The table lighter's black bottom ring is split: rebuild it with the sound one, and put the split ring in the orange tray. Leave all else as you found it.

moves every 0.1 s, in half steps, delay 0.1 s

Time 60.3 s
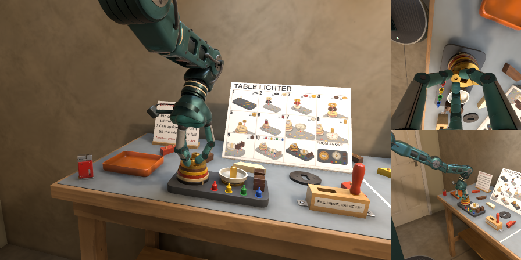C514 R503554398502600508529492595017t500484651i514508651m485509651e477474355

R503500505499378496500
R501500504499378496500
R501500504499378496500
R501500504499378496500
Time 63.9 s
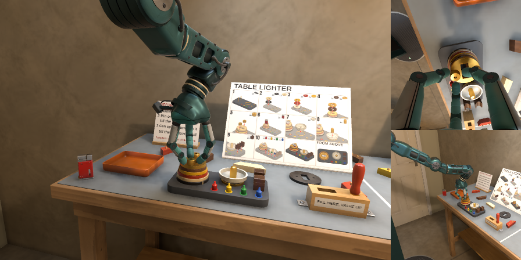C514 R503553399506600503591493540029t500477652i520511653m480511653e481479349

R500500502500620502500
R500502500500620500500
R500502498502620500500
R500502498502620500500
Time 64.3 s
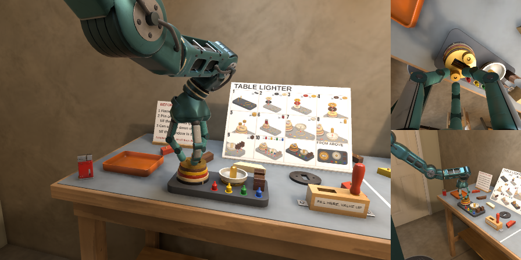C514 R503553399506600497591493459029t500477652i520511653m480511653e477490338

R500504500502620500500
R500504500500620500500
R500504500500620500500
R500502500500612500500
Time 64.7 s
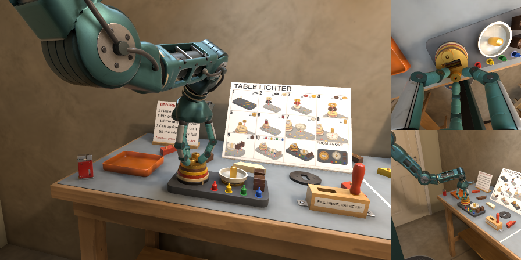C514 R503554399502600494539494408029t500477652i520511653m480511653e472496332

R500502502502574498500
hold
hold
hold
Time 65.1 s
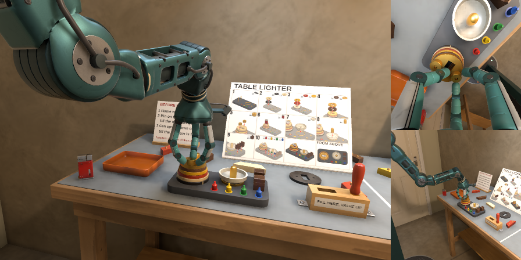C514 R503554399499600495486495401029t500477652i520511653m480511653e467500328

Rt500502500i497498500m503498500
Rt500504500i495497500m505497500
Rt500504500
Rt500504501
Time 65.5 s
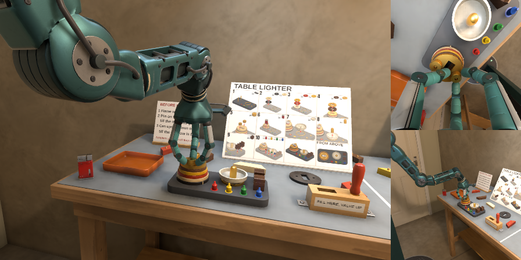C514 R503554399500600494487494401024t500479652i517510653m482510653e467500328

Rt500502499i496498498m504497498
R500500500t500505497i491495495m509495495
R500500500500492502500t500507496i488493493m513492493
R500500500498454502500
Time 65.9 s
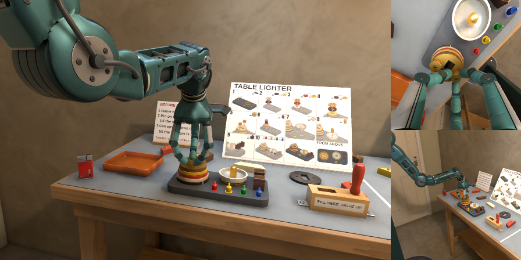C514 R503554399500600494487494401018t500483651i515508652m485509652e467500328

R498498498498410500500t500504498i491495495m510494495
R498498498500384500500m509495495
R500500500502378500500t500506497i490494494m510494494
R500498500502378500500t500507497i488493494m512493494
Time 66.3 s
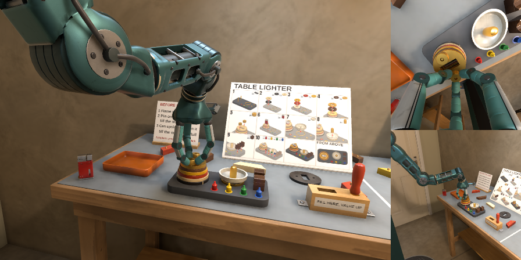C514 R503554399503600494547493412017t500483651i514508652m485509652e473495333

R500498498500378500500t500508497i487492493m513492493
R500498498500378500500
R500498500500378500500t500508496
R500498498500380498500
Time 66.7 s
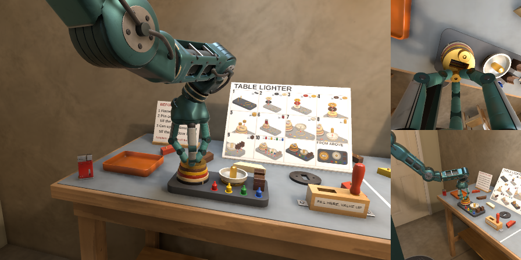C514 R503554399507600500597494478017t500483651i514508652m485508652e480486343

R500498498500380498500
R502498500498378498500
R502498500498378498500
R502498500499378496500
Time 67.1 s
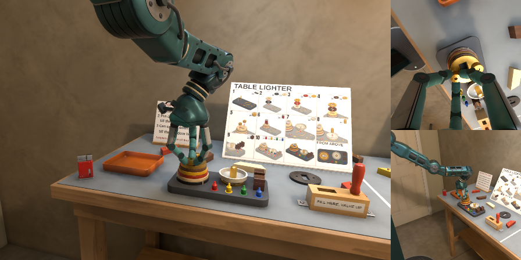C514 R503554399505600505580493559017t500483651i514508652m485508652e481474353

R502498500499378496500
R502498500499378496500
R502500500498378498500
R502500500498378498500
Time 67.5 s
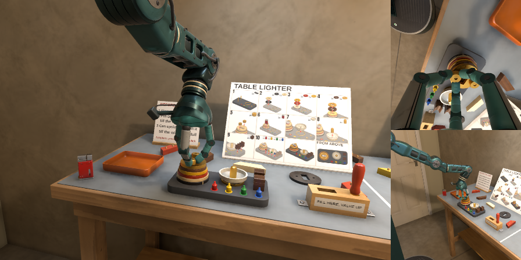C514 R503554398500600508509492599017t500483651i514508652m485508652e475476355

R502500502499378496500
R500500502498378498500
R500500502498380498500
R500500502500380500500
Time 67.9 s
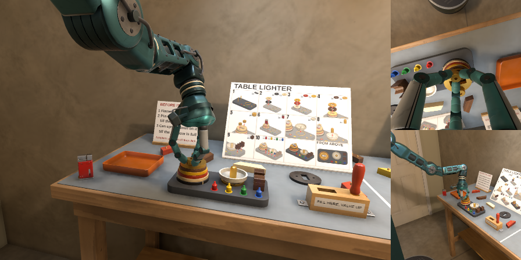C514 R503554399495600505431493572017t500483651i514508652m486508652e468487347

R500500500500378500500i487491492m513492493
R500500500500378500500
R500500500500380498500
R500500500502378498500
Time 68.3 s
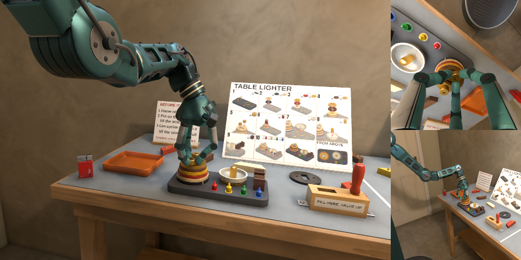C514 R503554399493600499400493495017t500483651i514508652m486508652e464496336

R500500500502386498500t500507497i487491493
R500500500502426500500i487491493
R500500500500470500500i487491493
Rt500505498i489492494m511493494
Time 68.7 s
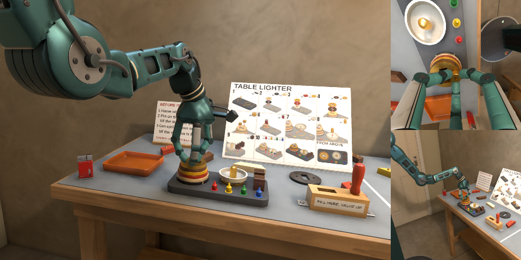C514 R503554399495600496423494436017t500483651i514508652m485508652e464499330

Rt500504498i492493495m509494495
R500500500500502500500t500503499i494495497m506496497
R500500500500504500500t500501500i498498499m502498499
R500500500500504500500t500499500i501500500m499500500
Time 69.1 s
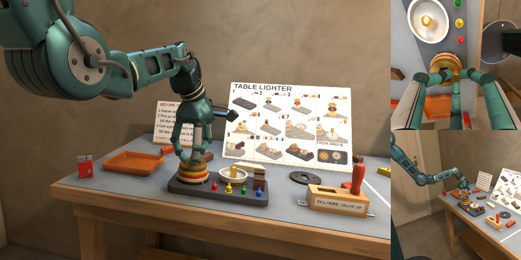C514 R503554399495600496424494436018t500483651i515508652m485509652e464499330

R500500500500506500500
R500500500500516500500t500498500i501501500m499501500
R500500500500554500500t500498500i502501500m498501500
R500498498500592500500
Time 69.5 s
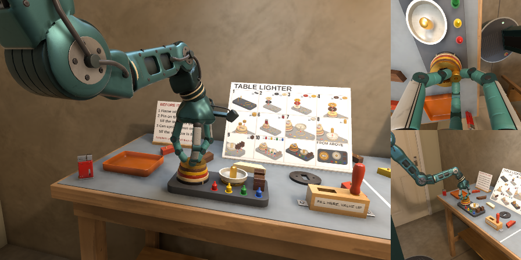C514 R503554399495600496420494440021t500481651i516509652m484510652e463499331

R500496500500614500500
R500496502500620500500t500499500i502501500m498501500
R500498502500622500500t500498501i502501500
R500498500498620500500
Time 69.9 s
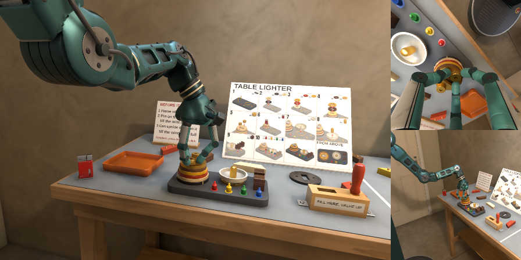C514 R503554399494600502402493519025t500479651i518511652m481511652e465493341

R500498498498620500500
R500498500500620500500t500499500
R500498500500620502500t500499500
R500498500500620502500
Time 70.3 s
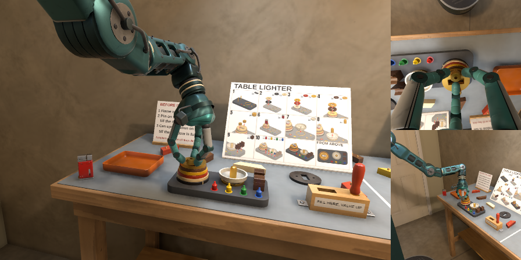C514 R503554399498600506449493586028t500478652i519511652m481511652e471482352

R500498498500620502500
R500498498500620500500
R500498500502620500500
R500498500502620502500
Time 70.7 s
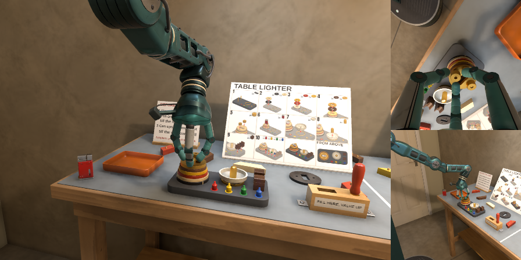C514 R503553399502600507520493598028t500477652i519511652m481511652e477473356

R500500500502620502500
R502500500502620502500
R502502500502620502500
R502502500502620502500
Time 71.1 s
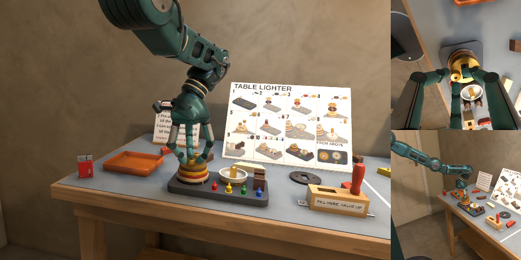C514 R503553399506600503591493540028t500477652i519511652m481511652e481479349

R500502500500620502500
R498500500500620502500
R500500500500620500500
R500502500500620500500
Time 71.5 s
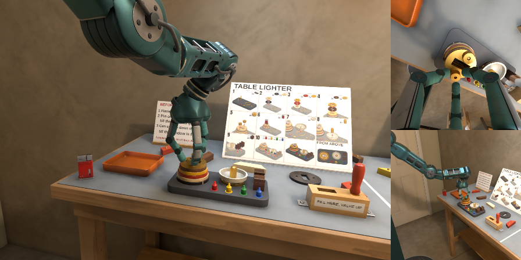C514 R503553399506600497591494458028t500477652i519511652m481511652e477490338

R500504500502620500500
R500504500502620500500
R500504498500620500500
R500502500500612498500
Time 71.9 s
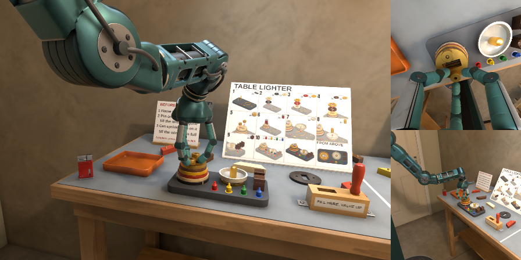C514 R503554399501600494529494404028t500477652i519511652m481511652e470498330

R498502502500572498500
hold
R500500500500504500500
hold
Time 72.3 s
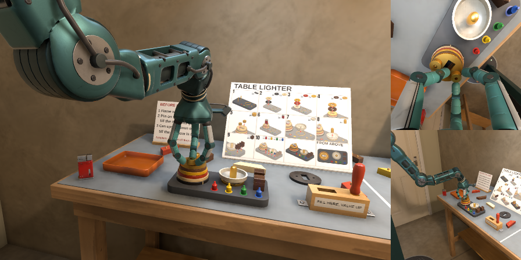C514 R503554399499600494486494401028t500477652i519511652m481511652e467499329

Rt500502500i498499500m502499500
Rt500505500i496498500m504498500
Rm504498500
Rt500504500i496498500m504498500
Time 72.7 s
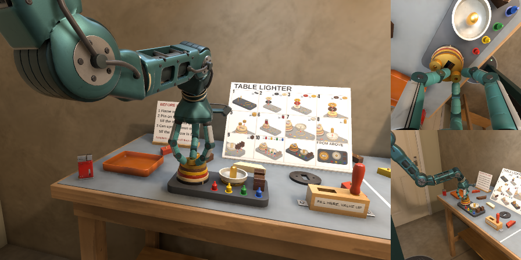C514 R503554399499600494487494401023t500480652i517510652m483510653e467499329

Rt500503499i496498498m505497498
Rt500506497i492495495m509495495
R500500500500494500500t500507496i490494494m511494494
R500500498500454500500
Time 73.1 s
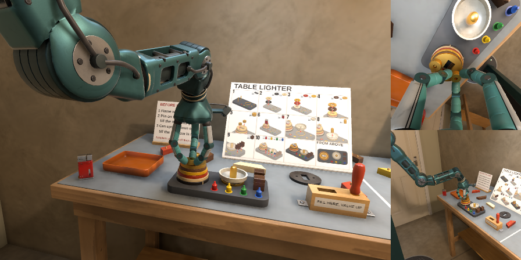C514 R503554399499600494488494401017t500483652i515508651m485509652e467499329

R500500498500410500500
R500500498500384500500t500508497i490494495m510494495
R500500498500378500500t500509496i489493494m512493494
R500500498500376500500t500510496i487492494m513492493
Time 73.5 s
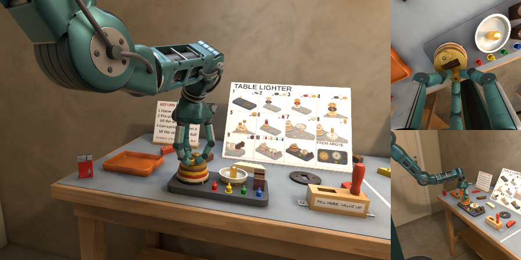C514 R503554399504600495556493417017t500483651i514508651m486508652e473495333

R500500498500378500500i487492493
R500500498500378500500
R500500498500378500500
R502500498500378500500
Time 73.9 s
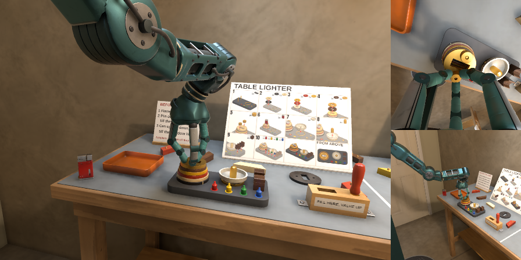C514 R503554399507600500599493488017t500483652i514508651m486508652e479486342

R502500498498378498500
R502498498498378498500
R502500498498378498500
R502500498498380498500
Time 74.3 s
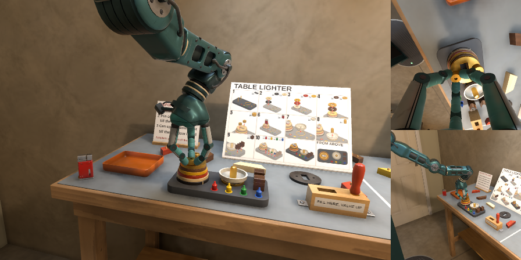C514 R503554399505600506574492567016t500483652i514508651m486508652e481474353

R502500498499380496500
R502500500497378495500
R502500500497378495500
R502500500498378498500
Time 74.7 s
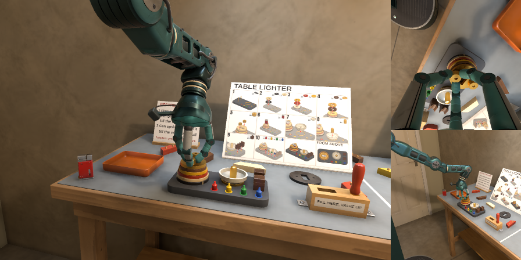C514 R503554399500600508498492600017t500483652i514508652m486508652e475476355

R502500500498378498500
R502500500498378498500
R502500500498380498500
R500500500498380498500
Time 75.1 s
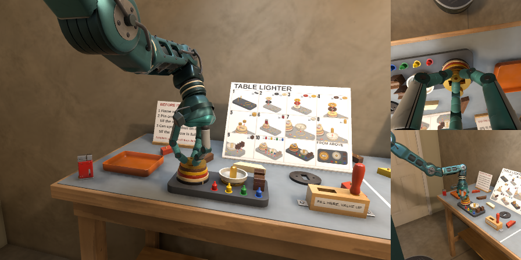C514 R503554399495600505431493572017t500484652i515508652m486508652e469485349

R500500500498380500500i488491493m512492493
R500500500500378500500i488491493m512492493
R500500500500378500500t500510495i488491493m512492493
R500500500502380500500i488491493m512492493
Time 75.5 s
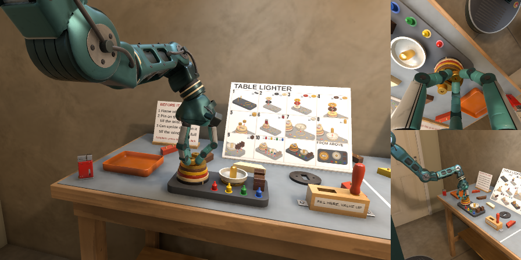C514 R503554399493600499400493495017t500484652i514508652m486508652e464495339

R500500500502388500500i488491493m512492493
R502500500502426498500i488491493m512492493
Ri488491493m512492493
Ri488491493m513492493
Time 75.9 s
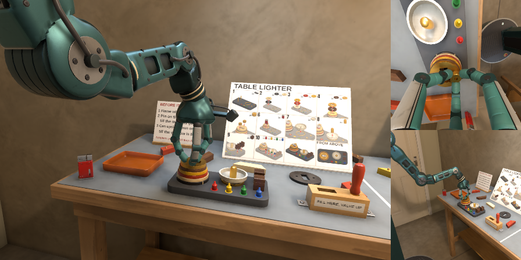C514 R503554399496600496424494436017t500484651i514508652m485508652e463500330

Ri488491493m513492493
Rt500507497i491493495m510494495
Rt500502499i497498498m503498498
R500498498500504502500t500499500i501500500m499500500
R500500498500508502500t500499500
R500500500500516500500t500498500i501501500m499501500
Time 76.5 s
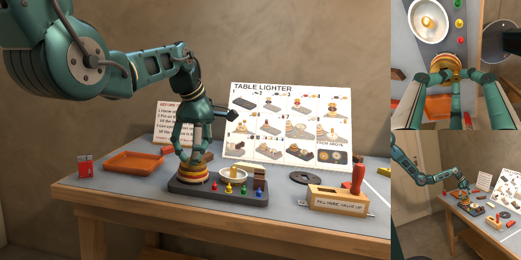C514 R503554399495600496423494436019t500483652i515509652m484509652e463500330

R500500500498552500500t500498500i502501500m499501500
R498498498498592502500t500498500i502501500
R500496500500616500500m499501500
R500496502500620500500
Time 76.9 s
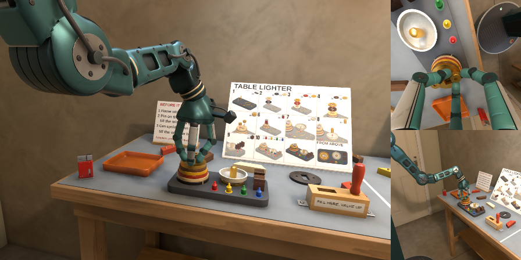C514 R503554398493600499403493477024t500480652i517510652m482510652e464497336

R500498500500620500500t500499500i501501500
R500498500498620500500t500498500m499501500
R500498500498620500500i502501501
R500498500500620500500t500498501
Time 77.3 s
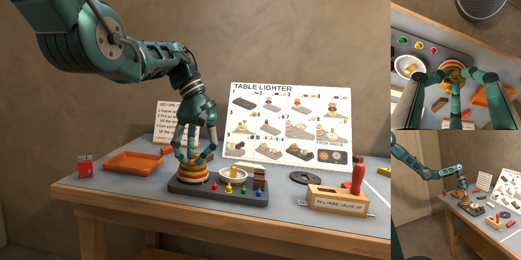C514 R503553398495600504418494557026t500479652i518511652m481511652e468488347

R500500498500620500500
R500498500500620502500
R500498500500620502500
R500498500500620502500
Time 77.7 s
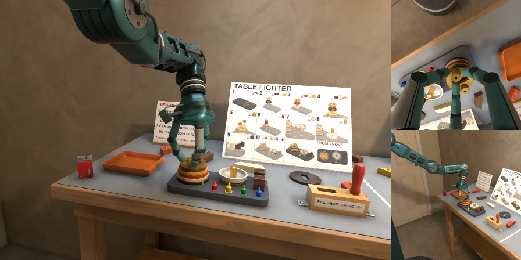C514 R503553399500600507489493599028t500477653i519511653m481511652e475476355

R500498498500620502500
R500498500502620502500
R500500500502620502500
R500500500502620502500
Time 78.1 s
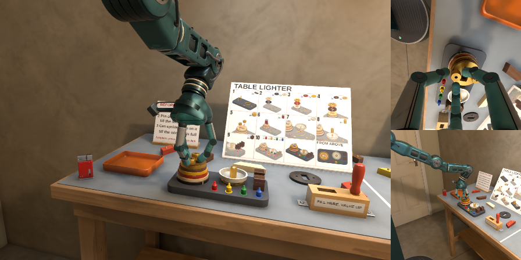C514 R503553398505600505567493574028t500477653i519511653m481511652e481473354

R500500500500620500500
R500502500500620500500
R502502502502622502500
R500502500502622502500
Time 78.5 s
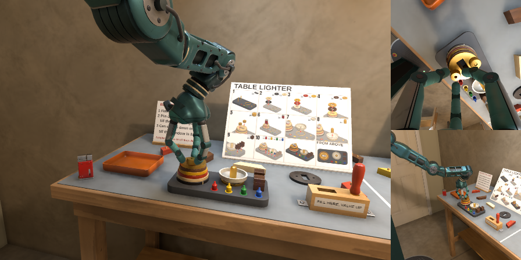C514 R503553399507600500600493499028t500477653i519511653m481511652e480485343

R500500500500620500500
R500502498500620500500
R500502500500620500500
R500504500500620500500
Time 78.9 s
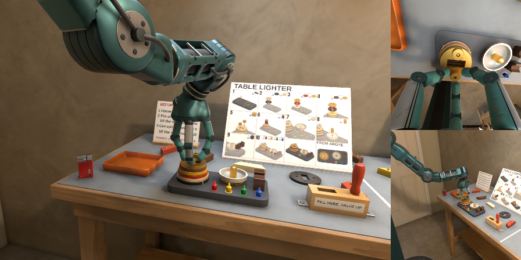C514 R503553398504600495565494425028t500477653i519511653m481511652e474495333

R500504500500620498500
R500504500502612498500
R500502500502572498500
R500500500
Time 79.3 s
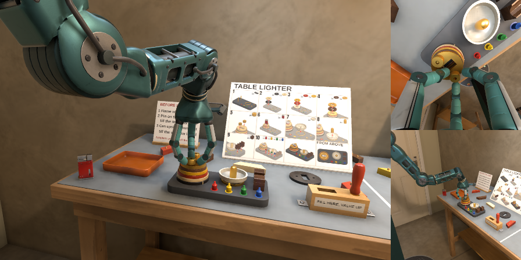C514 R503554399499600494491494401028t500477653i519511653m481511652e467499328

hold
R500500500500500500500
hold
hold
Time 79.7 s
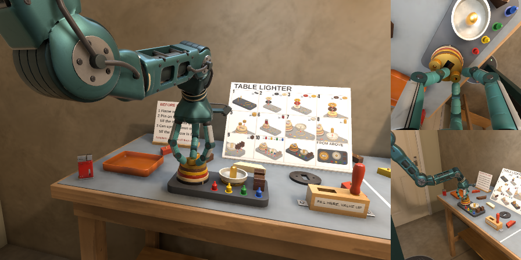C514 R503554399499600494486494401028t500477653i519511653m481511652e467500328

Rt500503500i497498500m502499500
Rt500505500i495497500m504498500
Rt500506500
Rt500502499i498499499m502499499
Rt500505498i494496497m506496497
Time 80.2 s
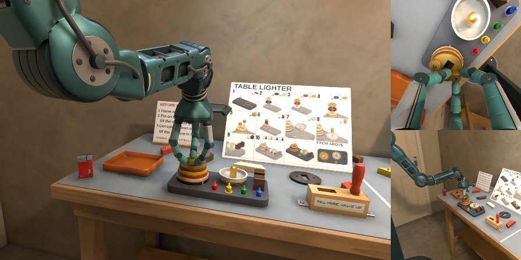C514 R503554399499600494486494401020t500482652i515509652m483510652e467500328

Rt500508496i490494494m511494494
R500500500500492500500i490494495
R498500500498452500500m510494495
R498500500498410500500
R498500500500384500500t500508496
